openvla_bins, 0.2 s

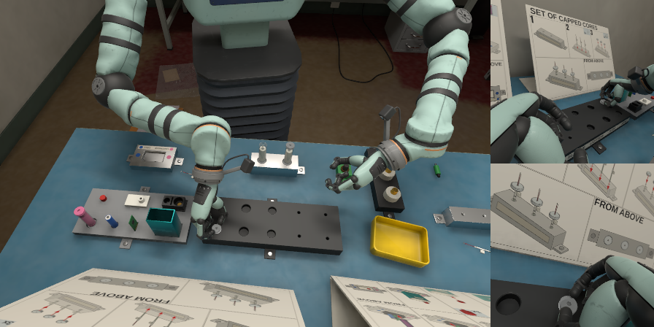R -63 145 623, 29 74 61, -57 64 -51, 7, tips 15 24 90, 15 52 91, 6 37 56. L 177 24 615, -75 7 65, 39 -75 54, 16, tips 14 -19 90, 14 -59 92, 5 -36 62. Camera 618, -1 -59 -81

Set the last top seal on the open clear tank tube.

130 122 124 128 128 128 13 128 128 128 128 128 128 128 128 127 128 128 128 128 128 128 51 128 128 128 128 128 128 128 128 128
